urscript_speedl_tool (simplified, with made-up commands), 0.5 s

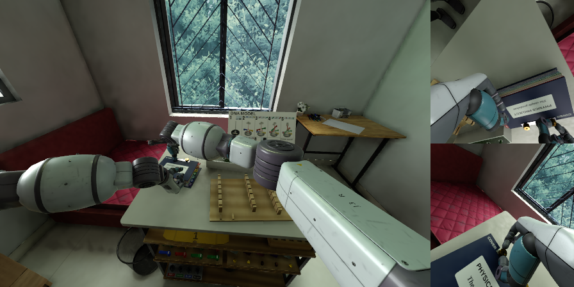R -234 519 672, 2 100 0, -23 0 97, 8, tips 23 38 132, 26 79 135, 8 54 84. L -169 496 523, 25 25 94, -19 -94 30, 0, tips 22 -43 153, 24 -72 155, 9 -54 93. Base. Head 0 32. Camera 573, 0 53 85, 100 0 0

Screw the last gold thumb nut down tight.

right: speedl(in_tool([0.001, 0.002, 0.000, -0.02, 0.01, -0.85]), a=5)
right: rq_move(251)
right: set_thumb([0.004, 0.011, 0.000])
right: set_index([0.002, -0.011, -0.002])
right: set_middle([0.000, 0.000, 0.018])
left: speedl(in_tool([0.000, 0.000, 0.000, 0.00, 0.00, 0.00]), a=5)
left: rq_move(238)
left: set_thumb([0.000, 0.000, 0.000])
left: set_index([0.000, 0.000, 0.000])
left: set_middle([0.000, 0.000, 0.000])
set_base([0.000, 0.000, 0.000])
set_head([0.00, 0.00])
